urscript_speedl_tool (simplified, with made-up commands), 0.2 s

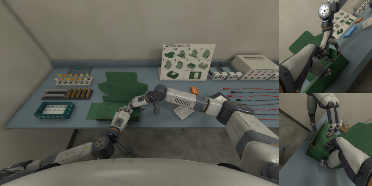R -15 590 313, -9 100 1, -99 -10 3, 45, tips 16 22 124, 21 81 125, 4 84 125, -13 80 122, -27 78 109. L -65 545 250, 13 82 55, -37 56 -74, 50, tips 15 -14 124, 21 -80 125, 4 -79 125, -12 -80 122, -28 -82 109. Base. Head 0 52. Camera 636, 0 79 62, 100 0 0

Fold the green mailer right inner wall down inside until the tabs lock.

right: speedl(in_tool([0.000, 0.004, -0.003, 0.02, 0.00, -0.01]), a=5)
right: rq_move(174)
right: set_thumb([0.000, 0.000, 0.000])
right: set_index([0.000, 0.000, 0.000])
right: set_middle([0.000, 0.000, 0.000])
right: set_ring([0.000, 0.000, 0.000])
right: set_little([0.000, 0.000, 0.000])
left: speedl(in_tool([0.151, -0.031, 0.024, 0.09, -0.49, -0.69]), a=5)
left: rq_move(120)
left: set_thumb([0.000, 0.000, 0.000])
left: set_index([0.000, 0.000, 0.000])
left: set_middle([0.000, 0.000, 0.000])
left: set_ring([0.000, 0.000, 0.000])
left: set_little([0.000, 0.000, 0.000])
set_base([0.000, 0.000, 0.00])
set_head([0.00, 0.00])
